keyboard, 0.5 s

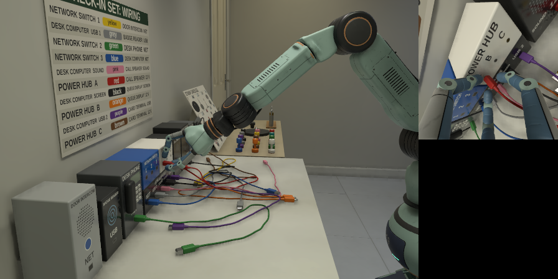R -119 276 947, -79 59 17, 58 80 -12, 32, tips 0 -20 144, 23 13 147, -22 13 147. Base. Camera 381, 0 22 98, 100 1 0

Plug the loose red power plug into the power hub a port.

> d8 r2 s1 z3 thumb 0 -2 1 index -1 -1 -1 middle 2 -1 0
